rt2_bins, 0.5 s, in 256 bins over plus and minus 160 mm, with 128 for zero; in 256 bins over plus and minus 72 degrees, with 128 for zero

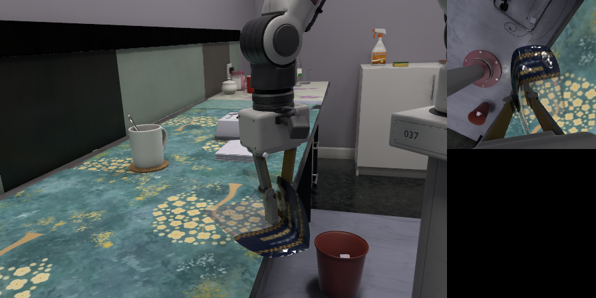R 536 -7 19, -4 0 -100, 100 -1 -4, 14. Camera 868 456 300, -43 -85 -28, -88 46 -4

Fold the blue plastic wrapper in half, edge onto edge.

0 140 128 124 128 128 128 255
